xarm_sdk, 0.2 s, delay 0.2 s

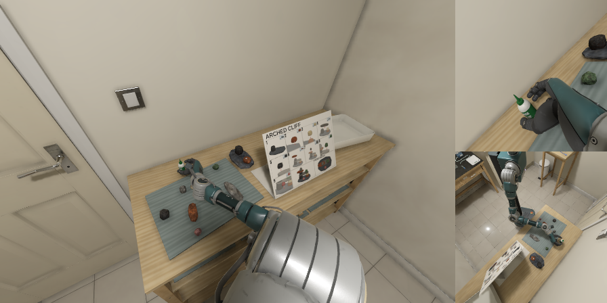R 603 -455 46, 92 9 -39, 10 -99 1, 46, tips 15 16 125, 24 77 126, 6 77 125, -10 41 61, -22 40 55. Base. Head -57 41. Camera 99 -76 672, 40 -63 -66, -84 -54 0
arm.set_servo_cartesian([602.9, -455.2, 46.0, 178.9, -66.9, 6.8])
arm.set_gripper_position(404)
arm.move_thumb(15.1, 16.4, 124.7)
arm.move_index(23.9, 76.7, 125.7)
arm.move_middle(6.4, 77.3, 125.4)
arm.move_ring(-10.2, 40.9, 60.6)
arm.move_little(-22.1, 39.8, 55.0)
base.move(0.0, 0.0, 0.0)
head.move(-57.3, 41.3)

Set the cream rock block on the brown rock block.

arm.set_servo_cartesian([561.0, -458.8, 75.3, 178.7, -66.9, 6.9])
arm.set_gripper_position(412)
arm.move_thumb(15.3, 15.7, 124.7)
arm.move_index(23.9, 77.1, 125.7)
arm.move_middle(6.4, 77.6, 125.4)
arm.move_ring(-10.2, 38.9, 63.6)
arm.move_little(-20.6, 38.2, 59.1)
base.move(0.1, -0.2, 0.0)
head.move(-57.2, 41.2)
